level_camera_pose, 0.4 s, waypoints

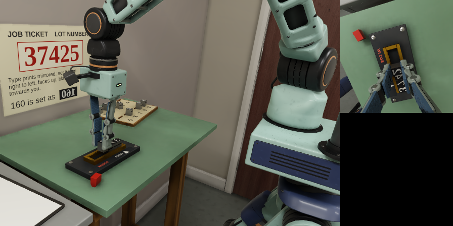R -142 313 632, 0 100 -1, -87 0 50, 20. Base. Camera 377, 3 33 94, 99 -10 0
R465578408500600499413500550020 B500500500

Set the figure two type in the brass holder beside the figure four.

R465581408500600500414500550011
